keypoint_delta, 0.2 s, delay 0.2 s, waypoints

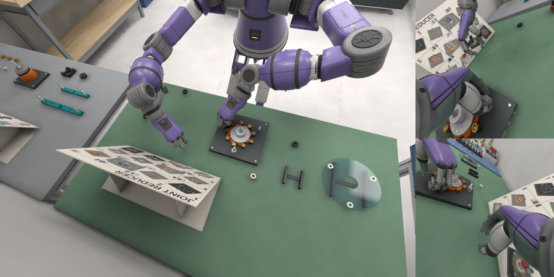R -166 643 347, 0 100 0, 70 0 -72, 28, tips 15 25 124, 24 69 125, 6 69 125, -10 40 66. L 30 660 441, 3 100 3, 78 -4 63, 17, tips 15 -31 124, 24 -62 125, 6 -64 125, -10 -44 55. Base. Camera 696, -7 88 48, 100 8 0

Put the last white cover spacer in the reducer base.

R500500500t500500500i500500500m500500500r500499499 L511462491508501506493501494t500505500i500495500m500496500r500503510 B500500500
